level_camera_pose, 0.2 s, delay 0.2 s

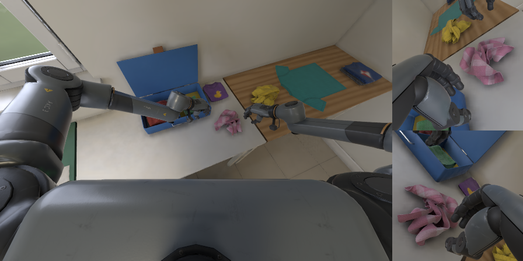R 300 618 387, -4 100 6, -65 -7 75, 26, tips 17 26 124, 25 68 125, 6 68 124, -14 68 121. L 31 615 413, 7 100 5, -84 9 -54, 34, tips 17 -22 124, 26 -72 125, 6 -72 125, -15 -73 121. Base. Head 0 63. Camera 744, 0 89 45, 100 0 0
R575655347496600506435493575026t500500500i500500500m500500500r500500500 L508654353507600505416509446034t500500500i500500500m500500500r500500500 B500500500 E500500

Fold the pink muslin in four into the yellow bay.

R569657344496600504417495556012t501512497i500493498m500497499r500499500
